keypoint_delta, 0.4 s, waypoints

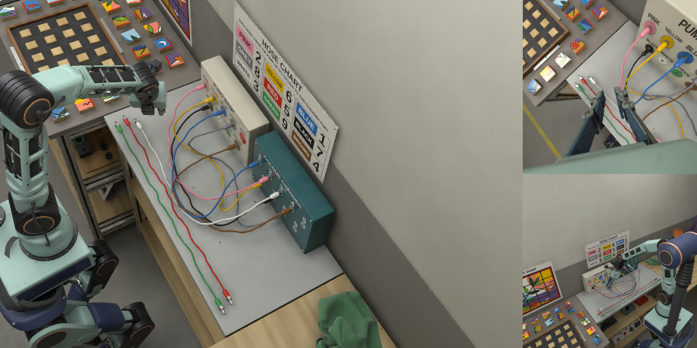R -233 1354 1128, -1 91 42, 100 0 3, 24. Base. Camera 1543, 5 83 56, 100 -6 0

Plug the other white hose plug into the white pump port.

R453548557472499484468499509 B500500500
